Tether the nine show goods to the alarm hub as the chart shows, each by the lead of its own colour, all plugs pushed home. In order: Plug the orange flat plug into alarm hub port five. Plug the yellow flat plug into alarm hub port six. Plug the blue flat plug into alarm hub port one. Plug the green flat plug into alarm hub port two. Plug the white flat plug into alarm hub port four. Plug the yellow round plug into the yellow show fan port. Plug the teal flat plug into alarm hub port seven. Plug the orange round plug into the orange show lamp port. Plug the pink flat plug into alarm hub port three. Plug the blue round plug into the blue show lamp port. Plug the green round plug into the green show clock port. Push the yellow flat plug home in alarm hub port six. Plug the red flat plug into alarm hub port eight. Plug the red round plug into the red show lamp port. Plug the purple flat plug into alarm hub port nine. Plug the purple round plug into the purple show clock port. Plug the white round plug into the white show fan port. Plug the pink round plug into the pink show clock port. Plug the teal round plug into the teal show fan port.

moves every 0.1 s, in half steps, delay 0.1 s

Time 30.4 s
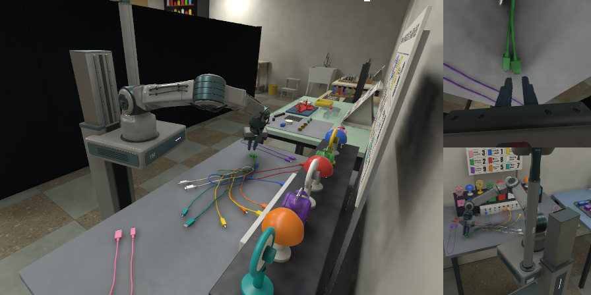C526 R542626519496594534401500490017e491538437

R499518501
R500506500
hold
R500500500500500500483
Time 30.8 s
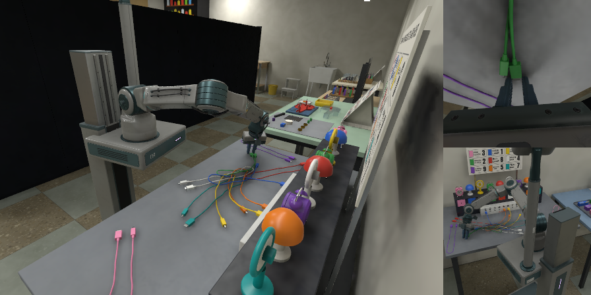C526 R542631521496594535401500489017e492542438

hold
hold
hold
R497500500500498500500
R489500498500492500500
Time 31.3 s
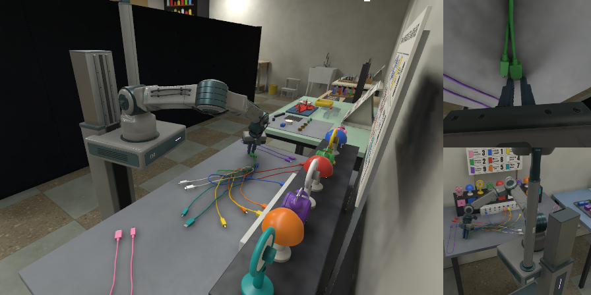C526 R542631521496594534401500489011e492542438

R479498496500486500500
R473498497500482500500
R474498498500482500516
R482500499500488500500
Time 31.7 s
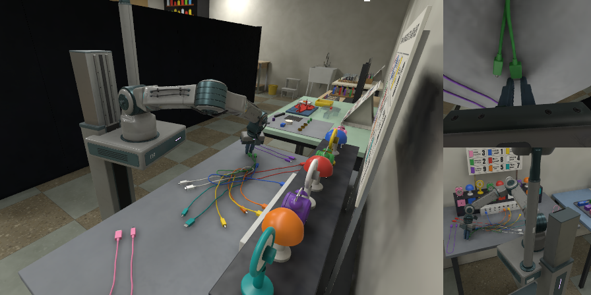C526 R538631520493594534402500481011e491542437

hold
hold
hold
hold
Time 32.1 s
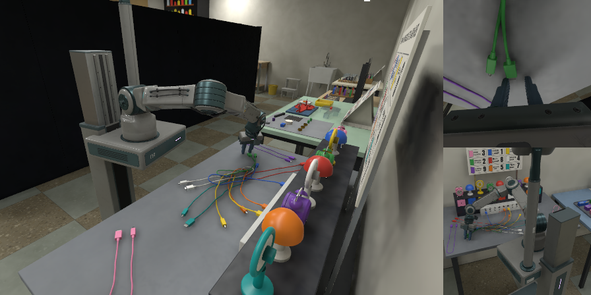C526 R536631520492594534403500476027e491542436

hold
R500500497500488500500
R500500497500474500500
R498500496500460500500
R498502493500454500500e513528512
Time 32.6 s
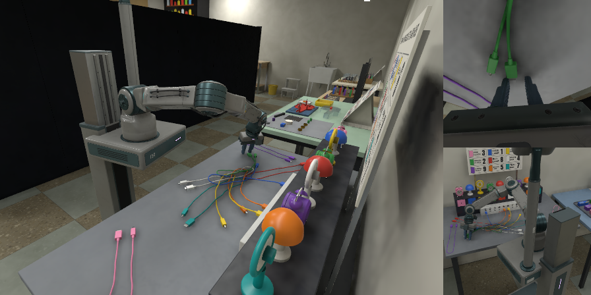C526 R536630520488594532407500464027e492544437

R498502493500458500500
R500500494500466500500
R504500490499480501500
R509500484
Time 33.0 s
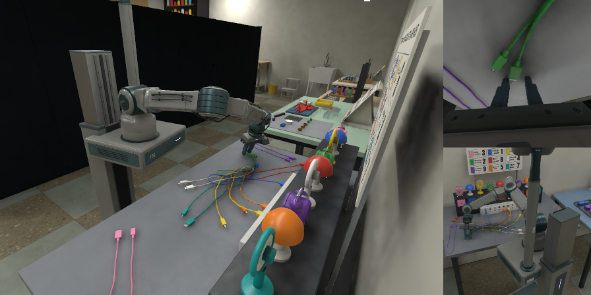C526 R536631518479594528421500439027e494548439

R509500484500510500500
R507500487500524500500
R504500487500538500500e484492476
R505500486499544499496e481488474
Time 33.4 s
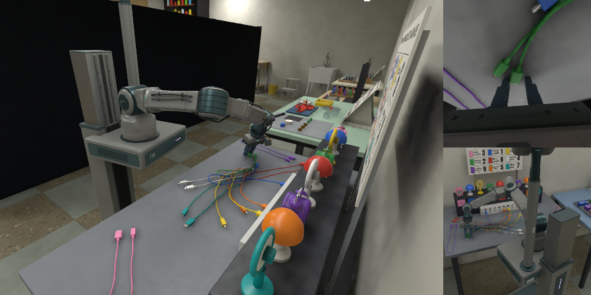C526 R538631516482594529415500447027e492547436

R505500486499540499500e482484478
R504500490500530500500
R503500494500518500500
hold
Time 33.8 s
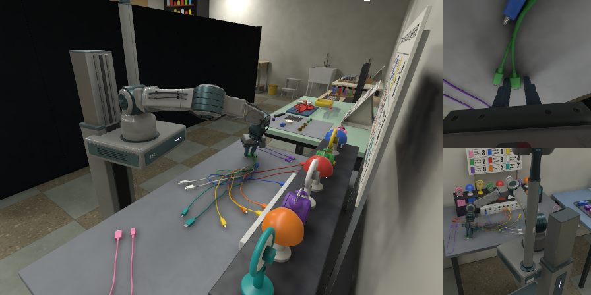C526 R539631513489594533405500469023e489544433

hold
hold
R501498501
R503498503500500500477
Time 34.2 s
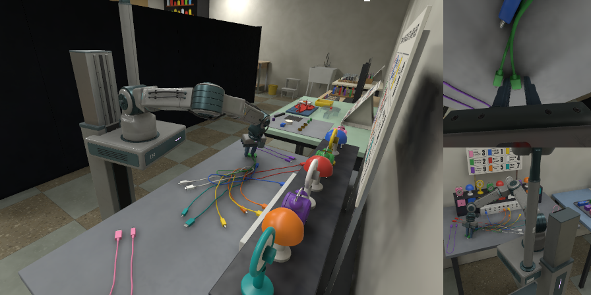C526 R539631513490594533404500472023e489544433

hold
hold
hold
hold
hold
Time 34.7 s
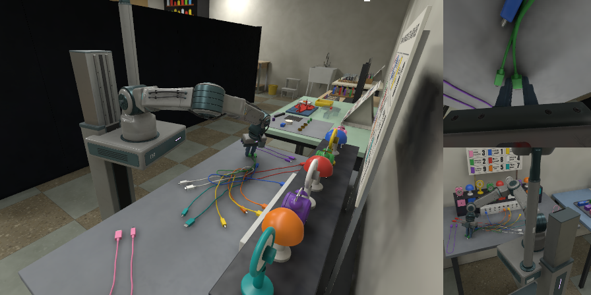C526 R539631513491594533404500473017e489544433

R501474499500506500500
R503448491500518500500
R505428472501540499500
R508426447503562500500
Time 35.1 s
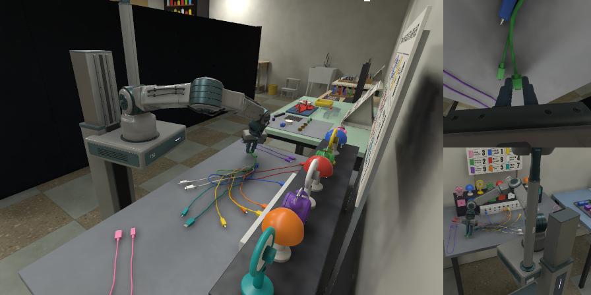C526 R539624512494594533402500481017e488540433

R511450425501574501500e438430461
R512482412500580500500e441440466
R511500406500582500500
R510500402500582500500
